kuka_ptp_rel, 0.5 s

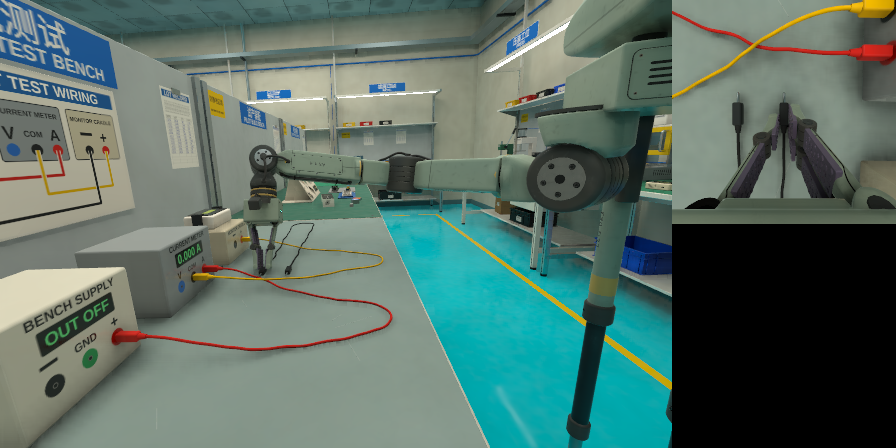R joints 40 88 -80 68 -75 94 -76, 832 19 24, -10 35 -93, 96 28 0, 11. Torso joints 591. Base. Camera 441 621 265, 32 -92 -22, -95 -31 -5

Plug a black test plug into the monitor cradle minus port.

PTP_REL {A1 1.16, A2 0.62, A3 0.44, A4 1.92, A5 0.19, A6 -1.05, A7 5.23}
GRIP(0.1)
